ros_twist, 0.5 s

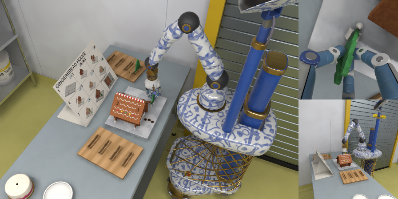R 390 23 58, -7 -1 -100, 100 -1 -7, 4, tips 0 -13 147, 5 5 146, -8 5 145. Base. Camera 4 1110 1313, 24 -62 -74, -93 -38 3

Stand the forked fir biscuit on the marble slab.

twist: {linear: {x: 0.000, y: 0.000, z: -0.006}, angular: {x: 0.00, y: 0.00, z: 0.00}}
gripper: {position: 0.000}
thumb: {thumb_x: 0.000, thumb_y: 0.000, thumb_z: 0.000}
index: {index_x: 0.000, index_y: 0.000, index_z: 0.000}
middle: {middle_x: 0.000, middle_y: 0.000, middle_z: 0.000}
cmd_vel: {linear: {x: 0.000, y: 0.000}, angular: {z: 0.000}}
